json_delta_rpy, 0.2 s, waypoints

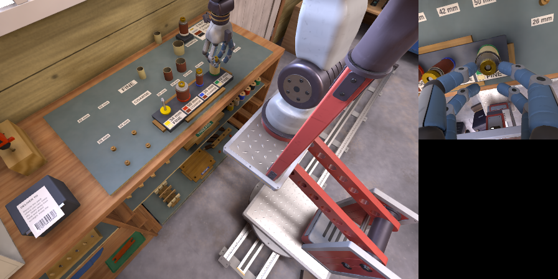R 625 -48 935, 0 0 -100, -20 -98 0, 29, tips 19 -23 146, 18 23 146, -18 21 146, -18 -21 146. Base. Camera 228 465 1444, 32 -38 -87, -75 -66 1

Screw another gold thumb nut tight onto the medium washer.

{"arm": {"position": {"x": 0.0, "y": -9.0, "z": 0.0}, "rotation": {"roll": 0.0, "pitch": 0.0, "yaw": 28.5}, "thumb": {"thumb_x": 0.0, "thumb_y": 0.0, "thumb_z": -0.3}, "index": {"index_x": 0.0, "index_y": 0.1, "index_z": 0.0}, "middle": {"middle_x": 0.0, "middle_y": 0.6, "middle_z": -0.1}, "ring": {"ring_x": 0.0, "ring_y": 0.3, "ring_z": -0.5}}}
